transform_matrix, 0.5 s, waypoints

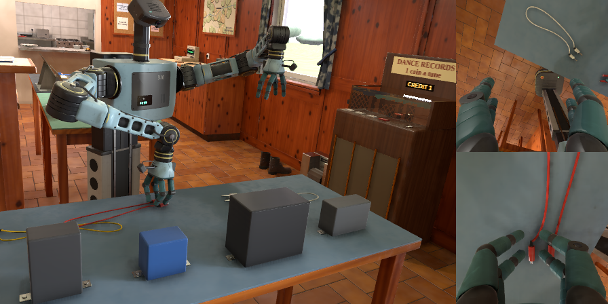R 390 -214 32, -2 -12 -99, -100 10 0, 22, tips 19 -19 131, 19 19 131, -19 19 131, -19 -19 131. L 487 278 359, 0 0 -100, 0 -100 0, 112, tips 19 66 131, 19 -66 131, -19 -66 131, -19 66 131. Base. Camera 1244 -1039 571, -55 78 -29, 80 60 9
right matrix: -0.096 -0.995 -0.016 0.390 -0.987 0.097 -0.125 -0.214 0.125 0.003 -0.992 0.032; gripper: 0.022; thumb: 0.019 -0.019 0.131; index: 0.019 0.019 0.131; middle: -0.019 0.019 0.131; ring: -0.019 -0.019 0.131
left matrix: 1.000 0.000 -0.002 0.487 0.000 -1.000 0.000 0.278 -0.002 0.000 -1.000 0.359; gripper: 0.112; thumb: 0.019 0.066 0.131; index: 0.019 -0.066 0.131; middle: -0.019 -0.066 0.131; ring: -0.019 0.066 0.131
base: 0.000 0.000 0.000

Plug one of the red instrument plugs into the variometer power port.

right matrix: -0.096 -0.995 -0.013 0.389 -0.987 0.096 -0.128 -0.214 0.129 0.000 -0.992 0.017; gripper: 0.023; thumb: 0.019 -0.020 0.131
left matrix: 1.000 0.000 -0.001 0.487 0.000 -1.000 0.000 0.278 -0.001 0.000 -1.000 0.359
